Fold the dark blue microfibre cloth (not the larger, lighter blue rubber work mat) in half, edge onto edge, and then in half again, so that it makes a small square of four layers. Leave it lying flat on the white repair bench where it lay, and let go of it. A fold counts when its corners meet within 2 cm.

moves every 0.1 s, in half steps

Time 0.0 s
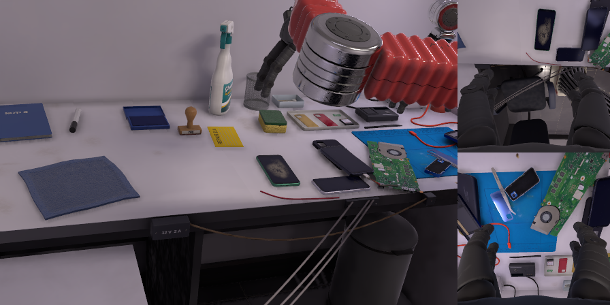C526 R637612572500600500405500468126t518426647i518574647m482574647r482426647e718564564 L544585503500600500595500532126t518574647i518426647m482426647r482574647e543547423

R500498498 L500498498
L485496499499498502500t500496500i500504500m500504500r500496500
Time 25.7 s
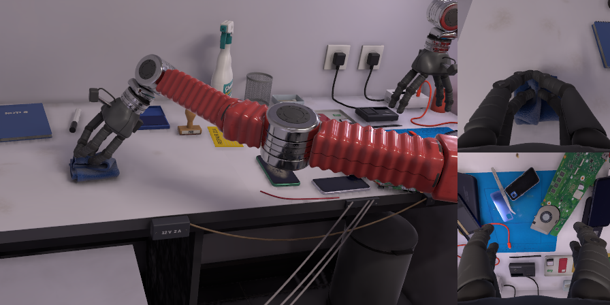C526 R637612572500600500405500468126t518426647i518574647m482574647r482426647e712587574 L436636506439577484465492593000t519504647i518494648m482497647r482515646e539597468

L499494504t500516500i500486498m500484500r500505500
L498494509500502502500t500517500i500483499m500482500r500508500
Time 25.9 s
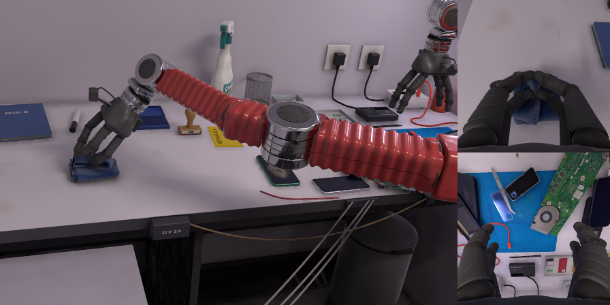C526 R637612572500600500405500468126t518426647i518574647m482574647r482426647e712587574 L436636506439577484465492593000t518508645i518494645m482492646r482514645e539596469

L495492514503504505500m500482500r500511501
L492490518504504507500i500492501m500491500r500506501
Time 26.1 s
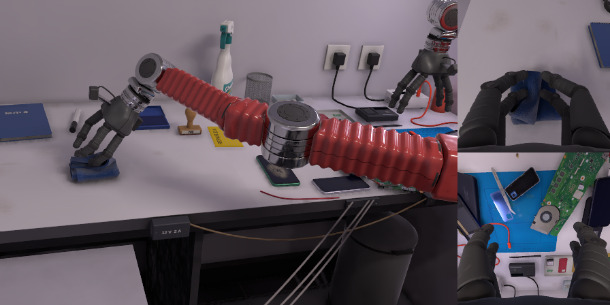C526 R637612572500600500405500468126t518426647i518574647m482574647r482426647e712587574 L435636508437577485466491594023t518521646i518481646m482480646r482520646e539596469

L490486521504506507500m500498500r500502500
L492480527504506509500r500499500
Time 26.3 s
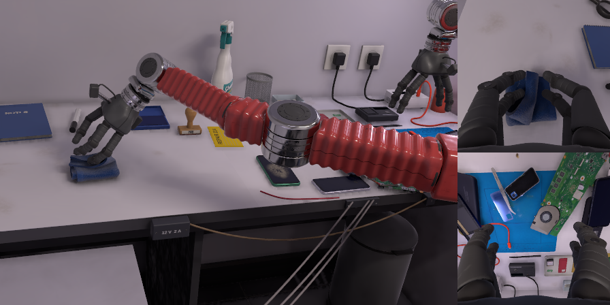C526 R637612572500600500405500468126t518426647i518574647m482574647r482426647e712587574 L434635510435575487468489594027t518522646i518479646m482476646r482523647e540596471

L493476522504506509500
L500470518499502506500
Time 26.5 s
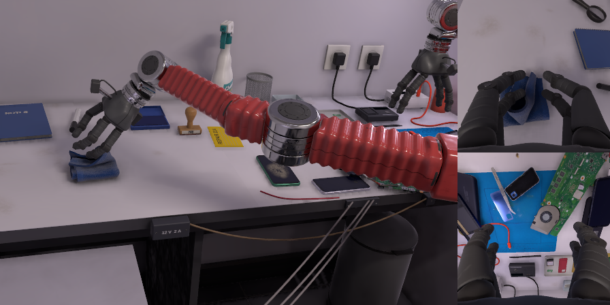C526 R637612572500600500405500468126t518426647i518574647m482574647r482426647e712587574 L433632513432573490471486595028t518522646i518479647m482478646r482522646e540596471

L513470513495496503500
L532492513487488499500
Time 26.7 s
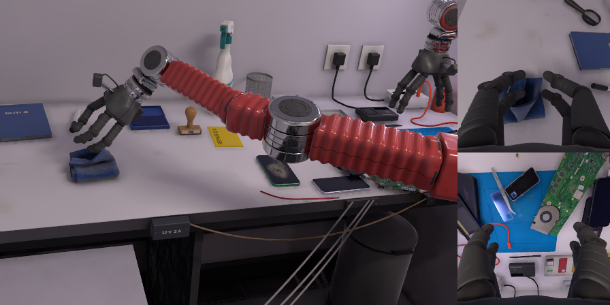C526 R637612572500600500405500468126t518426647i518574647m482574647r482426647e712587574 L433630514432572489471487595028t518522646i518479647m482478646r482522646e540595473

L543520510483484496500
L533538509486488495500
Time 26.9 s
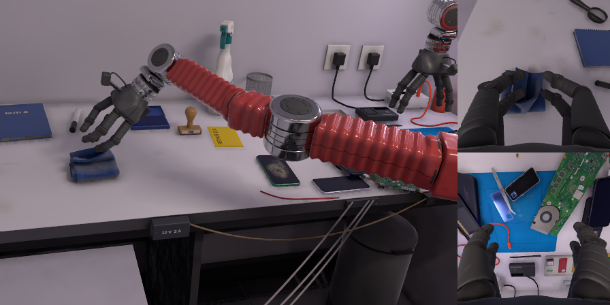C526 R637612572500600500405500468126t518426647i518574647m482574647r482426647e712587574 L438631515434572480465494593028t518522646i518479647m482478646r482522646e541595475

L515542503
L503536495
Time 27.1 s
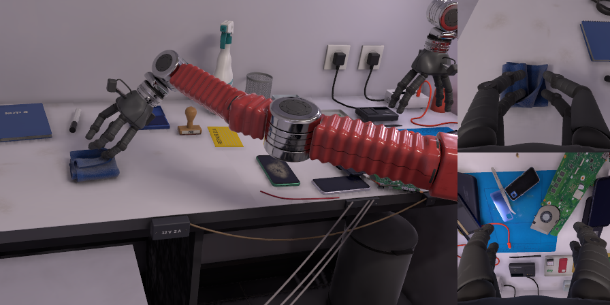C526 R637613572500600500405500468126t518426647i518574647m482574647r482426647e712587574 L440636516435572477463496593028t518522646i518479647m482478646r482522646e541597476

L499528496
L500514500
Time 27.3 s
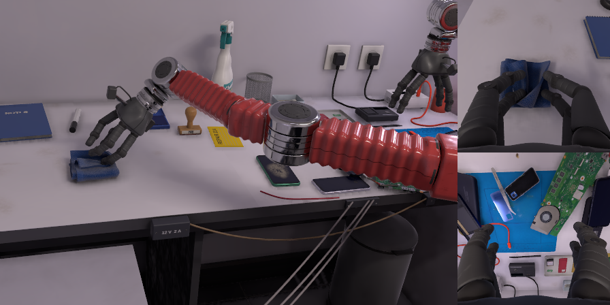C526 R637612572500600500405500468126t518426647i518574647m482574647r482426647e712587574 L440639516435572477463496593028t518522646i518479647m482478646r482522646e541599476

Lm500500501
hold
